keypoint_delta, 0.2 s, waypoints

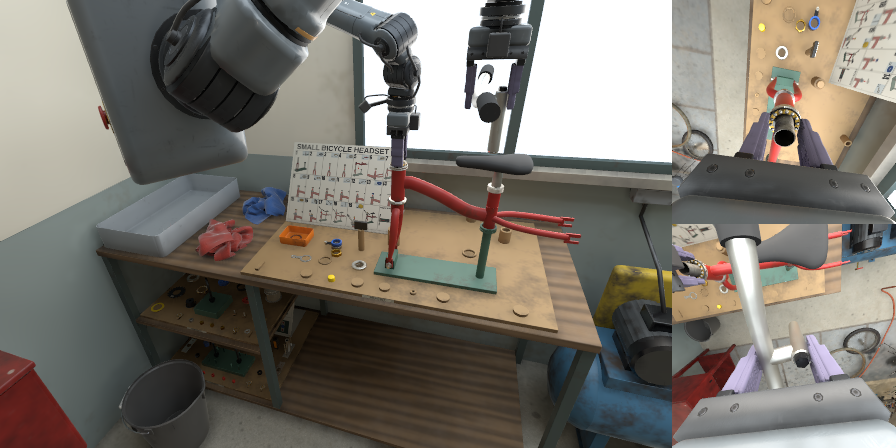R 274 159 695, 1 100 0, 95 -1 -33, 61. L 144 336 898, 0 100 0, 32 0 95, 41. Base. Camera 698, -3 50 86, 100 6 0

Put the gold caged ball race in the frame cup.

R500498500510500497491501503 L500505500503499510496499490 B500500500
